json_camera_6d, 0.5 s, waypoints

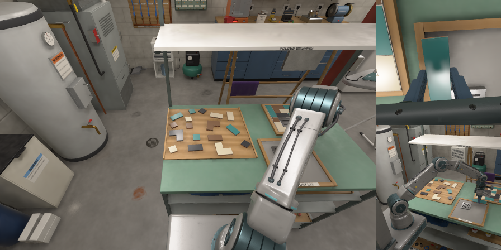R 579 70 846, 0 69 72, 6 72 -69, 38. Base. Camera 717, 0 -69 -72
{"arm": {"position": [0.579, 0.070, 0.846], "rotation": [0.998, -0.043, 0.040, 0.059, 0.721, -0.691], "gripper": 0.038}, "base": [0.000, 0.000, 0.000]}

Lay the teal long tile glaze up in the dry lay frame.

{"arm": {"position": [0.584, 0.076, 0.851], "rotation": [0.999, -0.028, 0.021, 0.035, 0.722, -0.691], "gripper": 0.028}, "base": [0.000, 0.000, 0.000]}
